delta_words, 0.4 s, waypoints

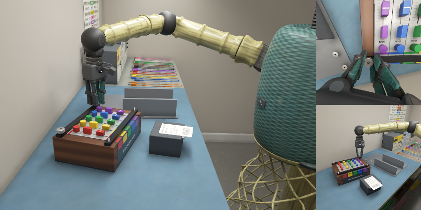R -225 387 972, 0 100 -1, -53 -1 -85, 21. Base. Camera 511, 2 38 93, 100 -4 0

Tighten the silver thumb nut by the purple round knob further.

R right 0 cw 48 close 21 B500500500
